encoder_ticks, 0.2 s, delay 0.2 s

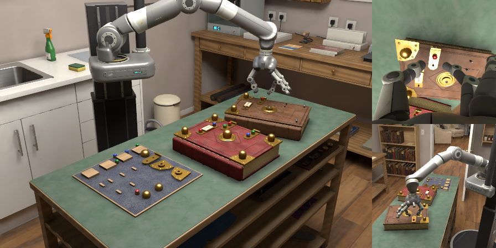R joints -70 59 8 59 -29 73 5, 260 690 992, 0 0 -100, 61 79 0, 41, tips 0 -33 176, 30 122 159, 0 31 178, -30 122 159. Torso joints 866. Base. Camera 1832 -204 1616, -87 27 -42, 30 95 0
1255,2722,2143,2719,1723,2881,2104,41,0,-33,176,30,122,159,0,31,178,-30,122,159,866,0,0,2048

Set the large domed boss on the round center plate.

1341,2589,2174,2938,1735,2786,2002,44,0,-35,176,30,125,157,0,33,178,-30,124,157,867,0,0,2048
